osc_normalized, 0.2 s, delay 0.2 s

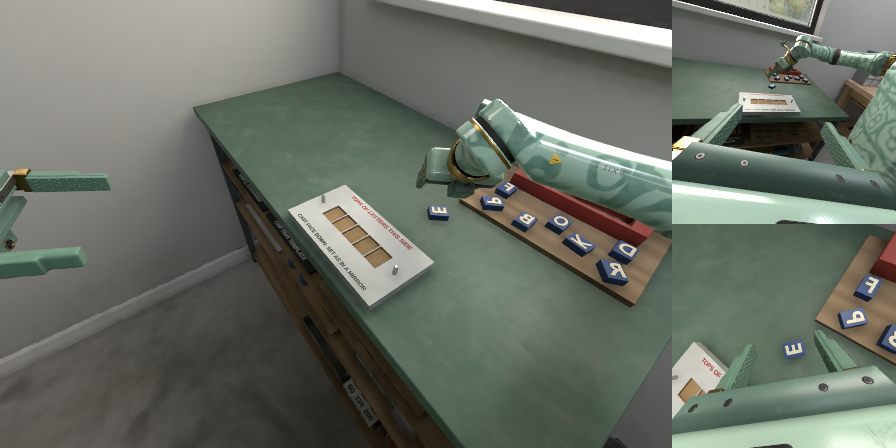R 612 -213 88, 60 -8 -80, -14 -99 -1, 80. L 399 274 214, 29 -93 -21, -95 -30 -2, 110. Base. Camera 172 -1 434, 69 0 -72, -1 -100 0

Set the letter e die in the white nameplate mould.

[0.002, -0.018, -0.066, 0.000, 0.000, 0.012, 0.15, 0.000, 0.000, 0.000, 0.000, 0.000, 0.000, -1.00, 0.000, 0.000, 0.000]
